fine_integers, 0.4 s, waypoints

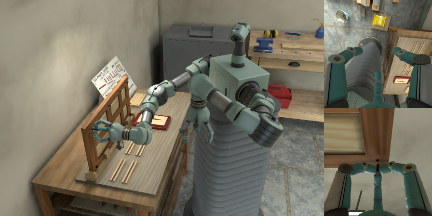R 742 -50 1139, 82 -57 0, 50 71 50, 9, tips 0 -13 132, 11 6 131, -11 6 132. L 372 292 1235, 0 0 -100, 100 0 0, 80, tips 0 48 146, 41 -24 147, -41 -24 147. Base. Camera 823 1202 2012, -27 -80 -53, -94 33 -3
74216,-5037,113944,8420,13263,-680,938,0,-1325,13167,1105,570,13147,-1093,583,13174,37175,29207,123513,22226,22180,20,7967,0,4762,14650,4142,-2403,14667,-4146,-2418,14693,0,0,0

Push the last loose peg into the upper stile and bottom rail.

74442,-4977,114133,8332,13230,-682,0,0,-780,12833,386,110,12584,-297,105,12597,37186,29182,123522,22225,22180,19,7980,0,4684,14661,4165,-2402,14711,-4139,-2407,14700,1,0,1
